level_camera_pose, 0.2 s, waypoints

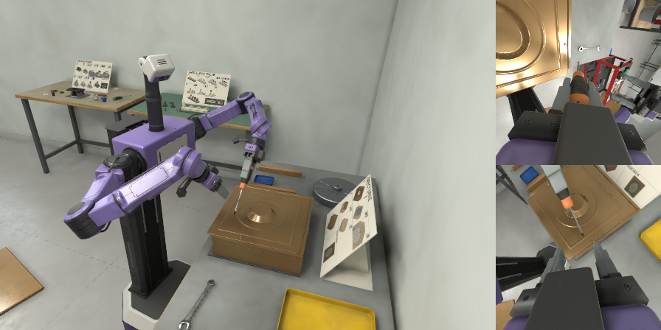R -81 615 949, 42 79 45, 72 1 -69, 55. L 14 630 1080, -27 76 -59, -32 -65 -69, 30. Base. Camera 941, 2 47 88, 100 -3 0
R480654487542579545572501431055 L503657520473576441468435431030 B500500500

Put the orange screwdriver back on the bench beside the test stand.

R495649505533571562589500454055 L504657522468570436468429437000 B500500499
